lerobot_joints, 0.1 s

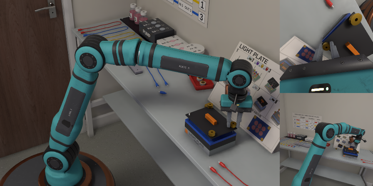R joints 37 16 80 0 84 -100, 664 -460 112, 0 0 -100, -89 46 0, 24. Base. Camera -118 -1504 1110, 30 77 -56, 93 -37 -2
{"j1.pos": 37.4, "j2.pos": 15.8, "j3.pos": 79.9, "j4.pos": 0.1, "j5.pos": 84.2, "j6.pos": -100.1, "grip.pos": 22, "forward.pos": 0.0, "left.pos": 0.0, "turn_left.pos": 0.0}

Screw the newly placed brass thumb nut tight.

{"j1.pos": 37.3, "j2.pos": 15.9, "j3.pos": 79.8, "j4.pos": 0.2, "j5.pos": 84.2, "j6.pos": -68.6, "grip.pos": 0, "forward.pos": -0.1, "left.pos": 0.1, "turn_left.pos": 0.0}
